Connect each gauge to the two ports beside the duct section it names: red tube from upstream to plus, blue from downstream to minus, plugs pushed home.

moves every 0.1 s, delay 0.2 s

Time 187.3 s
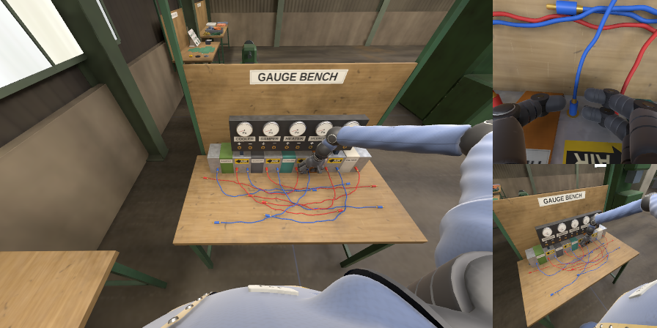C547 R602705424499597524400500496024t500476658i515523660m485522660e663564331

R499484490500499500500e505493495
R499481484e508489492
R499478476499497500500e513491485
R497478469499495500500e516493480
R492481464499494500500e514494481
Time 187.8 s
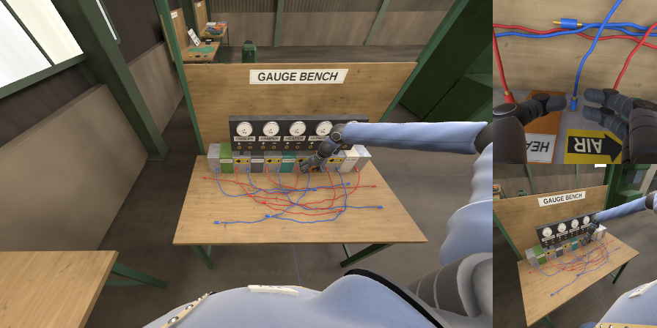C547 R602697419499597525400500495023t500476658i515522660m485522660e666560328

R483484464499491500500e510495486
R471489467499488499500e503497496
R460493471498486499500e497499506
R452495474498485500500e489502514
R449497476498484500500e488503517
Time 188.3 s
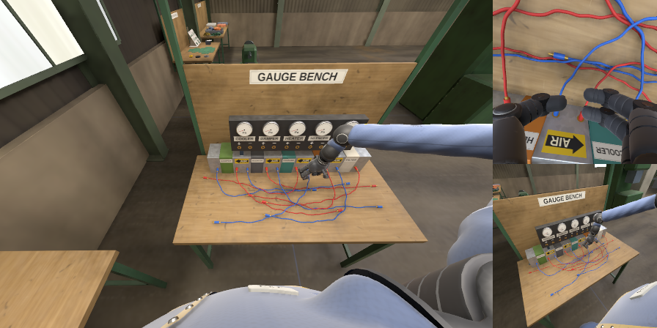C547 R590689400495597522403501475023t500476658i515522660m485522660e671556322

R449498476498483500500e483503521
R448497475498483499500e481503524
R448497475499483499500e478504525
R447497475499483500500e478502525
R448498475498483500500
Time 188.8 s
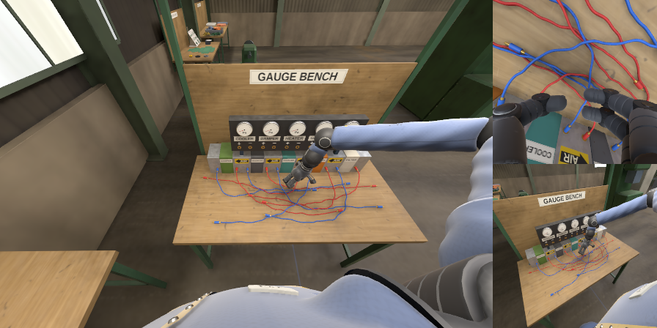C547 R566688388490598518414501449023t500476658i515522660m485522660e665557331

R448498476498483499500
R447498475498483499500
R448497475499483499500e466504529
R448497475499483499500e462502530
R448497475499483499500e460504529
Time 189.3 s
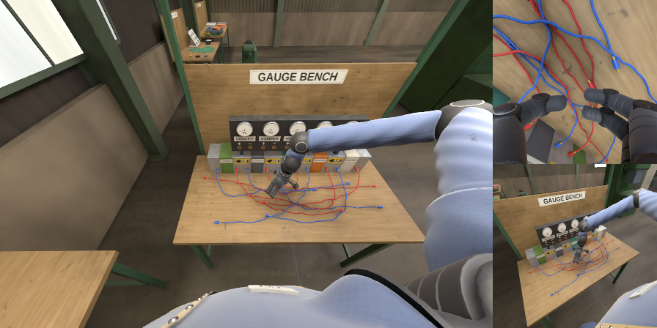C547 R535688373487599511437500422023t500476658i515522660m485522660e645560350

R448498475499483499500e458505528
R448498475499483499500e456505527
R447498475499483499500e451503527
R447497475499484499500
R450499476499484499500
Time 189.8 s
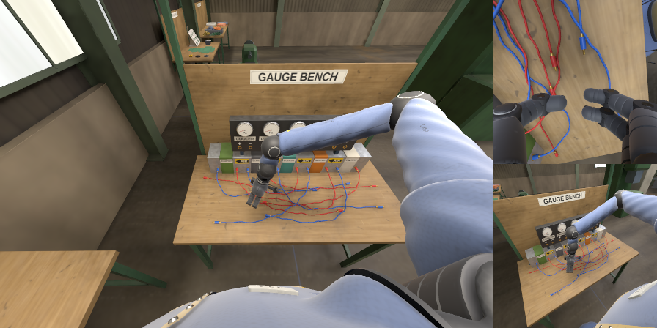C547 R510687361486599506462500408023t500476658i515522660m485522660e625561363

R453501477499485499500
R458506480500488499500e455509514
R464510483500491499500e460509511
R471516486500493500500e469514506
R476520487500495500500
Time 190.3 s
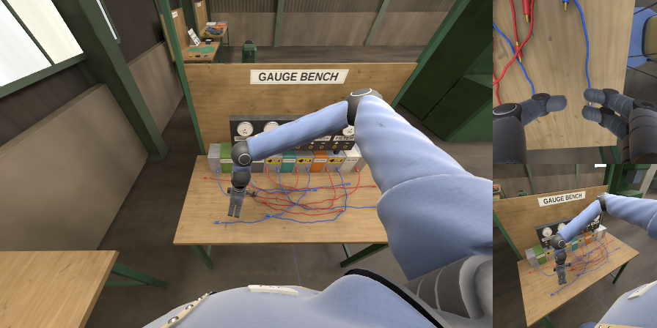C547 R484689349488599501489500401023t500476658i515522660m485522660e591565376

R478521489500497500500
R478521489500497500500
R478521490501497500500
R479521489500497500500
R482517490500498500500
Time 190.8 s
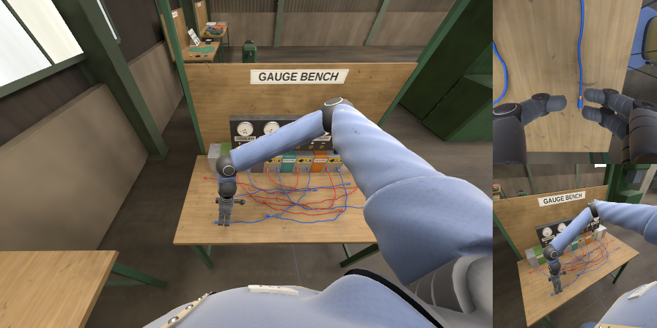C547 R474700343488599500496499400023t500476658i515522660m485522660e579573377

R486514492500498500500
R491509495
R495504497
hold
hold
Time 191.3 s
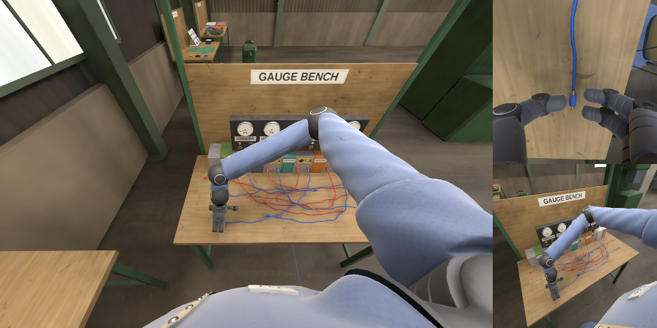C547 R466708340488599499500499400023t500476658i515522660m485522660e569581376

R499499499
hold
hold
hold
R499500499
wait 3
R500502499501500500500
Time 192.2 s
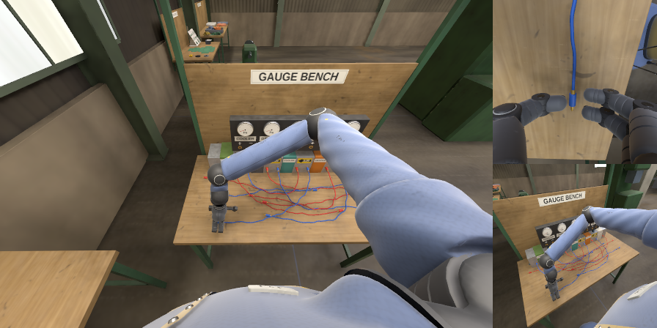C547 R466708340488599499499499400023t500476658i515522660m485522660e569581376

R500505500e503503499
R500509500501500501500e503505498
R499511501e503506498
R500512500500501500500
R499510500t500504500i500496500m500496500
R499508499t500501500i500499500m500499500
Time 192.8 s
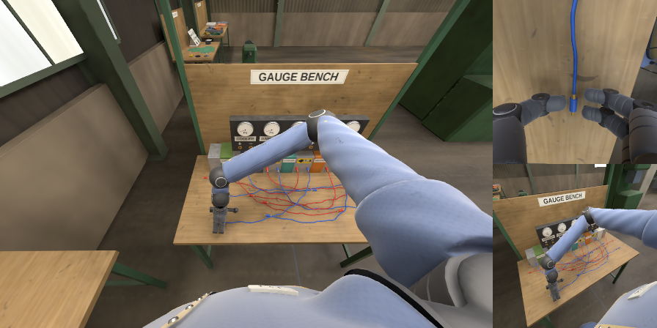C547 R466713340488599500499500400023t500476658i515522660m485522660e569584376

R499505499t500504498i500497499m500496499
Rt500499500i500500501m500499500
Rt500504498i500497500m500496498
Rt500504498i500496500m500496498
Rt500508497i500494499m500494498
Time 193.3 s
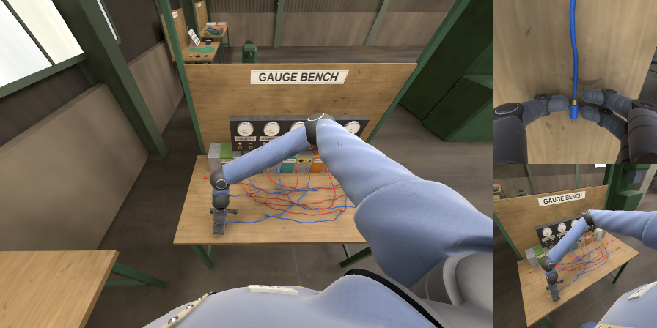C547 R466716341488599500499500400017t500479657i515519658m485519659e569586375

Rt500508497i500494499m500494498
Ri500494499m500494498
Rt500506498i500495499m500494498
R500497498t500506497i500495499m500493498
R500493498t500507497i500495499
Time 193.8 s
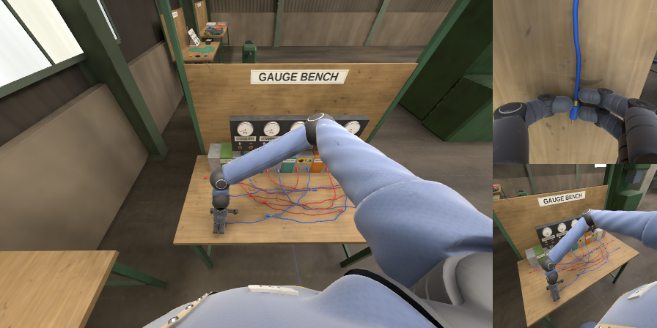C547 R466717341488599500499500400006t500485656i515513657m485514658e569586375

R499488499t500506497i500496499m500493498
R499484499t500504499i500499500m500495499
R499484499t500503500i500499501m500496500
R499486499t500503499
R499491499m500496499
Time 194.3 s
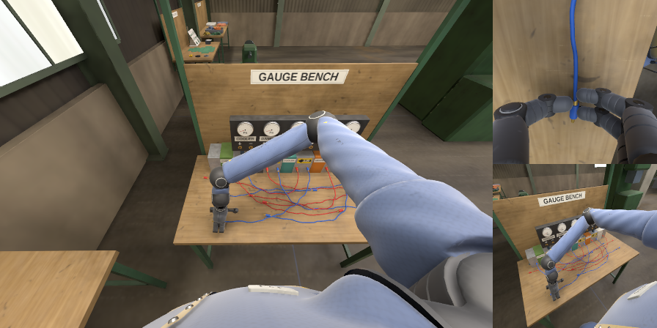C547 R466712340488599500499500400005t500485657i515512658m485514659e570583376

Rt500504498i500497499m500495498
hold
hold
R499497498
R500494499t500505498
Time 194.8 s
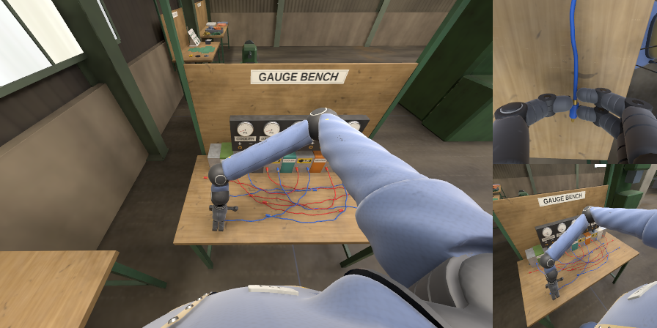C547 R466709341488599500499500400005t500485658i515511659m485514660e570581376

R503489501500502500500
R508484503500505500500
R516479507500508500500e522484501
R525476512500511501500e531480499
R534475518500514501500
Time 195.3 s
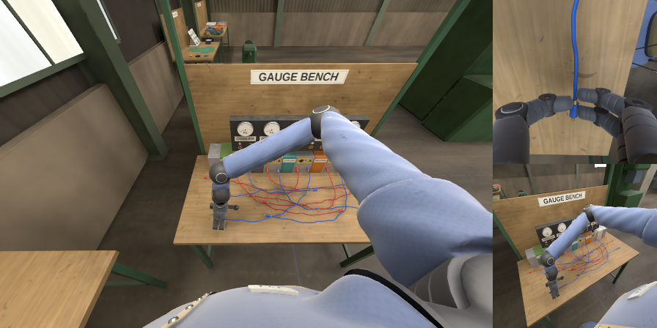C547 R468705341487599501495500400004t500486658i515511659m485514660e572579377

R541476522500516500500t500505497i500497499m500494498
R546476524500517500500
R548477524500518500500t500506497i500496498e557481486
R548477525500519500500t500505497i500497498e555479484
R547478525500519500500t500506497i500496498m500493497e555479482
